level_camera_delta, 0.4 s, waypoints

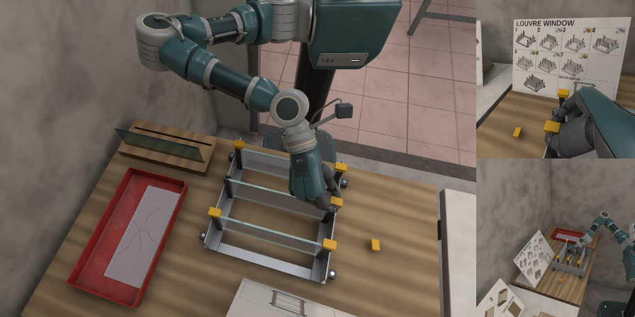R 171 576 213, 60 77 -21, -32 -1 -95, 5, tips 15 33 124, 15 61 126, 7 45 62, -10 43 56, -22 41 51. Camera 731, -5 87 49, 100 6 0

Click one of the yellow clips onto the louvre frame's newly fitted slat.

R502508499500500500495t501514495i502486495m500500500r500500500l500500500
